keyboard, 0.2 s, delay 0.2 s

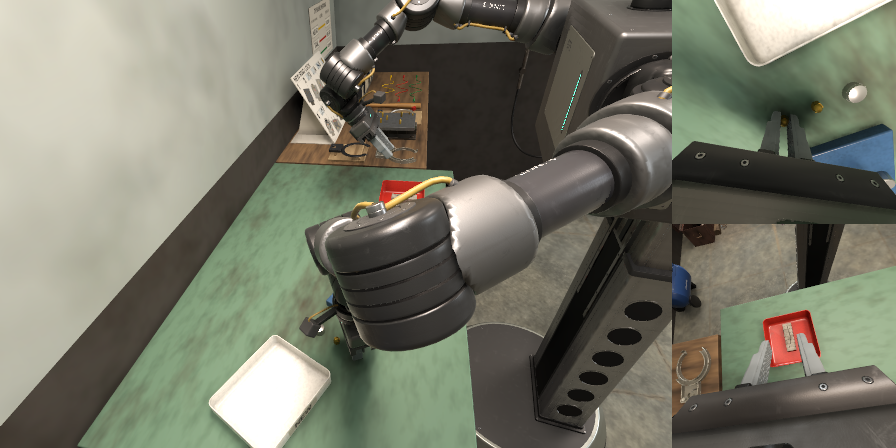R 116 458 908, 63 77 -13, -21 0 -98, 36. L -4 626 395, 0 100 0, -27 0 96, 11. Camera 640, -4 62 79, 100 7 0

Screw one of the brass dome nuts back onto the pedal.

L> a1 r35 w1 q13 x11
